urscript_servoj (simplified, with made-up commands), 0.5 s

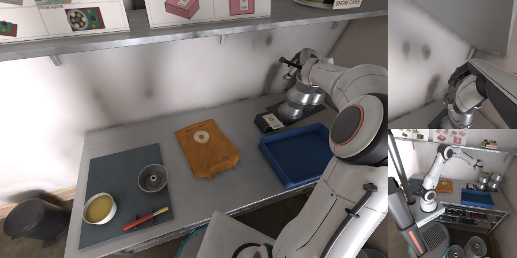R joints -3 25 86 -14 -1 32, 893 80 1218, 53 22 -82, 85 -20 49, 47, tips 21 32 177, 33 100 178, 9 101 178, -14 57 94, -30 55 85. Torso joints 583. Base. Head 26 50. Camera 12 190 1646, 58 28 -77, 44 -90 0
servoj([-0.0526, 0.4394, 1.5086, -0.2398, -0.0142, 0.5594])
rq_move(166)
set_thumb([0.021, 0.032, 0.177])
set_index([0.033, 0.100, 0.178])
set_middle([0.009, 0.101, 0.178])
set_ring([-0.014, 0.057, 0.094])
set_little([-0.030, 0.055, 0.085])
set_torso([0.583])
set_base([0.000, 0.000, 0.0000])
set_head([0.4554, 0.8727])

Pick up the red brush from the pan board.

servoj([-0.0852, 0.3227, 1.7415, -0.3417, -0.2527, 0.6913])
set_thumb([0.022, 0.032, 0.177])
set_base([0.000, 0.000, 0.0004])
